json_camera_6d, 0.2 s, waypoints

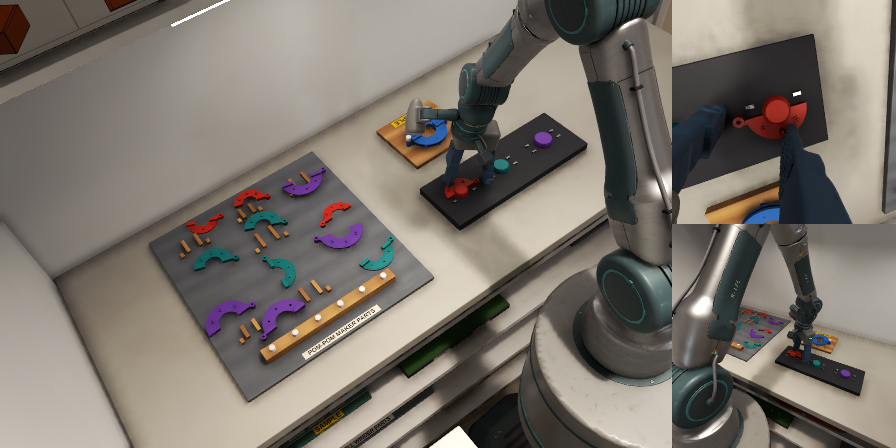R 244 -97 1359, -9 62 78, -99 -2 -10, 64. Base. Camera 1074, -11 -61 -78
{"arm": {"position": [0.244, -0.097, 1.359], "rotation": [0.050, 0.780, -0.623, -0.995, -0.017, -0.101], "gripper": 0.064}, "base": [0.000, 0.000, 0.000]}

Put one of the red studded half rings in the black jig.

{"arm": {"position": [0.243, -0.102, 1.353], "rotation": [0.059, 0.781, -0.621, -0.994, -0.010, -0.107], "gripper": 0.070}, "base": [0.000, 0.000, 0.000]}
